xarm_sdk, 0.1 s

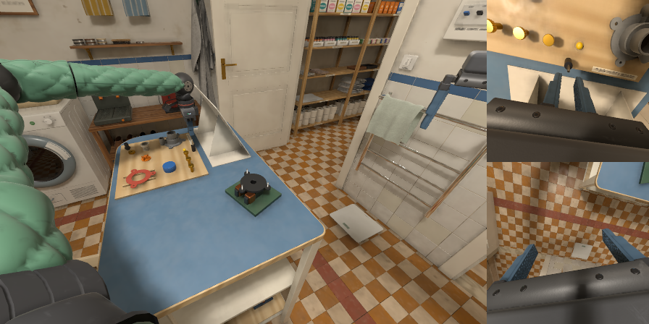R 598 -188 1215, 0 0 -100, 24 97 0, 110. L 753 609 966, 0 0 -100, 65 76 0, 22. Base. Head 26 36. Camera 140 41 1373, 73 35 -59, 44 -90 0
right.set_servo_cartesian([597.6, -187.6, 1214.9, -179.8, -0.1, 166.0])
right.set_gripper_position(850)
left.set_servo_cartesian([753.3, 608.6, 965.7, -180.0, 0.1, 139.7])
left.set_gripper_position(169)
base.move(0.0, 0.0, 0.0)
head.move(25.9, 35.6)

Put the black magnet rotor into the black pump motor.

right.set_servo_cartesian([597.7, -187.6, 1214.9, -179.7, -0.1, 166.0])
left.set_servo_cartesian([753.7, 609.0, 960.7, -180.0, 0.1, 139.7])
base.move(0.0, -0.1, 0.0)
